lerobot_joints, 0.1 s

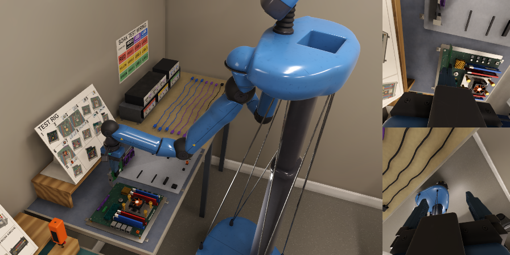R joints 35 0 114 0 -113 -18, 360 -411 95, 0 0 -100, -29 -96 0, 94. L joints 31 27 83 0 -111 -106, 519 473 140, 0 -1 -100, -97 -25 0, 0. Torso joints 831. Base. Camera -344 1247 1178, 42 -70 -58, -83 -55 5
{"right_j1.pos": 35.1, "right_j2.pos": -0.3, "right_j3.pos": 113.8, "right_j4.pos": 0.3, "right_j5.pos": -113.4, "right_j6.pos": -18.0, "right_grip.pos": 100, "left_j1.pos": 30.5, "left_j2.pos": 27.5, "left_j3.pos": 83.4, "left_j4.pos": 0.4, "left_j5.pos": -111.2, "left_j6.pos": -105.9, "left_grip.pos": 0, "t1.pos": 831.4, "forward.pos": 0.0, "left.pos": 0.0, "turn_left.pos": 0.0}

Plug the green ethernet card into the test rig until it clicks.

{"right_j1.pos": 35.1, "right_j2.pos": -0.3, "right_j3.pos": 113.7, "right_j4.pos": 0.3, "right_j5.pos": -113.4, "right_j6.pos": -18.0, "right_grip.pos": 100, "left_j1.pos": 36.6, "left_j2.pos": 28.9, "left_j3.pos": 79.1, "left_j4.pos": 0.1, "left_j5.pos": -108.2, "left_j6.pos": -112.1, "left_grip.pos": 0, "t1.pos": 831.4, "forward.pos": 0.0, "left.pos": -0.1, "turn_left.pos": 0.0}
